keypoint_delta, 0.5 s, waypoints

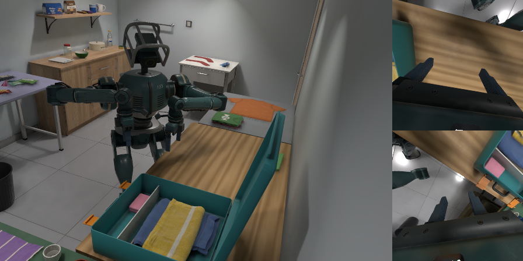R -256 643 1129, 6 99 -10, 43 -12 -90, 50. L -50 684 1212, -1 100 -1, 36 1 93, 110. Base. Camera 1646, 4 45 89, 100 -9 0

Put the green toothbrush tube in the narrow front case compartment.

R499500499499501500499501500 L500501499500499500498500500 B490510500
